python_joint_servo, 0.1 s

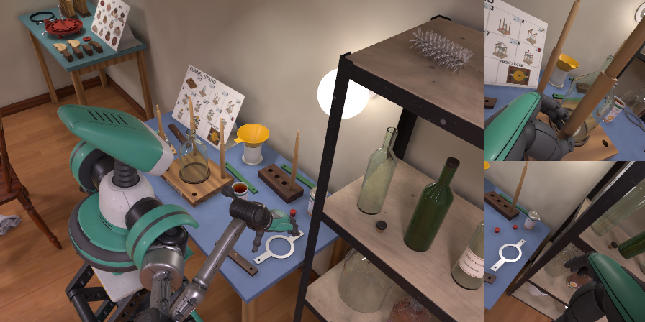R joints 83 129 -39 140 -66 71 -159, 297 -360 1124, 0 0 -100, 100 -1 0, 96, tips 15 -12 123, 21 106 124, 4 106 125, -13 107 122, -28 104 102. L joints 2 31 46 83 96 -96 -10, 382 441 865, 1 -89 -46, -100 1 -4, 16, tips 15 -32 123, 23 -63 125, 6 -63 124, -11 -43 56, -22 -42 51. Torso joints 229. Base. Camera -221 -877 2045, 47 59 -66, 79 -62 1
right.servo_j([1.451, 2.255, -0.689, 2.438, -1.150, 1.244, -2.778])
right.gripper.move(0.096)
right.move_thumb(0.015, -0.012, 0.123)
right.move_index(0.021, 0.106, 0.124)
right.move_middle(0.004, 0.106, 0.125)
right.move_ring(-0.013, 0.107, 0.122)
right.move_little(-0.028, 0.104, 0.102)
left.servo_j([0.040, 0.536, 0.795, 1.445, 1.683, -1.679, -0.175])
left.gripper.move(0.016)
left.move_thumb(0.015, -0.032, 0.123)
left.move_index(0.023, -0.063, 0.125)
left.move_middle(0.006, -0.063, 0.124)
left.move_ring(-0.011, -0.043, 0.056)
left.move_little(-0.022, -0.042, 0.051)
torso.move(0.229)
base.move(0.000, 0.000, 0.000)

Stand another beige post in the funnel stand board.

left.servo_j([0.040, 0.534, 0.792, 1.438, 1.680, -1.678, -0.184])
left.gripper.move(0.001)
left.move_thumb(0.015, -0.049, 0.118)
left.move_index(0.022, -0.055, 0.123)
left.move_middle(0.005, -0.052, 0.120)
left.move_ring(-0.011, -0.043, 0.055)
